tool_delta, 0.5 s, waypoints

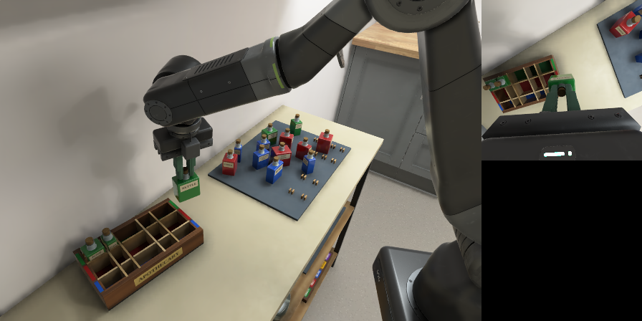R -108 454 547, -5 99 11, 85 -1 52, 15. Base. Camera 638, 2 61 79, 100 -4 0

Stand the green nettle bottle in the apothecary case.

R507354527504500475486 B500500500
